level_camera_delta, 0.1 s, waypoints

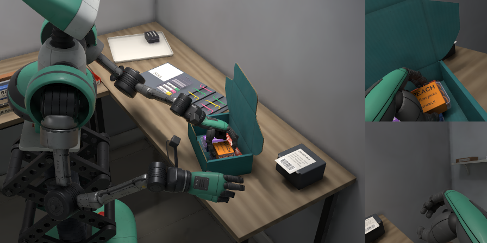R 145 926 932, 68 58 44, 71 -40 -57, 24, tips 15 27 124, 24 66 125, 6 66 125, -10 41 66, -21 39 59. L 145 1061 1228, 23 92 -31, -96 15 -25, 53, tips 16 -12 124, 23 -79 125, 6 -80 125, -10 -43 56, -22 -41 51. Base. Camera 1120, 0 61 80, 100 0 0

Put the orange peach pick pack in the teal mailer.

R500500501500500500499t500500501i500500500m500500500r500499500l501500500 L500500500500500500485t502486499i500512499m501502499r500500500l500500500 B500500500
